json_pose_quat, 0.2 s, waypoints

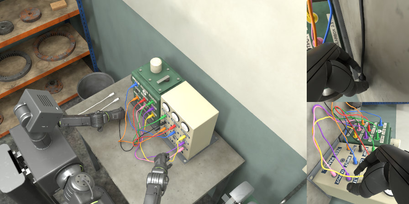R 458 -265 207, 72 -9 -69, 14 99 1, 9, tips 13 24 105, 12 55 106, 5 36 62, -8 34 55, -18 33 50. L 491 222 5, 53 60 -60, -75 66 0, 9, tips 12 -24 104, 13 -55 105, 5 -36 62, -8 -34 56, -18 -33 50. Base. Camera 72 -688 1464, 34 47 -81, 80 -60 -1
{"right": {"position": [0.458, -0.265, 0.207], "rotation": [0.392, 0.064, 0.917, -0.023], "gripper": 0.009, "thumb": [0.013, 0.024, 0.105], "index": [0.012, 0.055, 0.106], "middle": [0.005, 0.036, 0.062], "ring": [-0.008, 0.034, 0.055], "little": [-0.018, 0.033, 0.050]}, "left": {"position": [0.491, 0.222, 0.005], "rotation": [0.406, -0.368, 0.816, 0.185], "gripper": 0.009, "thumb": [0.012, -0.024, 0.104], "index": [0.013, -0.055, 0.105], "middle": [0.005, -0.036, 0.062], "ring": [-0.008, -0.034, 0.056], "little": [-0.018, -0.033, 0.050]}, "base": [0.000, 0.000, 0.000]}

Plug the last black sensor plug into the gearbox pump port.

{"right": {"position": [0.458, -0.265, 0.208], "rotation": [0.392, 0.061, 0.918, -0.024], "gripper": 0.010, "index": [0.012, 0.056, 0.106], "middle": [0.005, 0.037, 0.062], "ring": [-0.008, 0.034, 0.054]}, "left": {"rotation": [0.403, -0.364, 0.819, 0.185], "thumb": [0.012, -0.025, 0.104], "index": [0.013, -0.054, 0.105]}, "base": [0.001, 0.000, 0.000]}
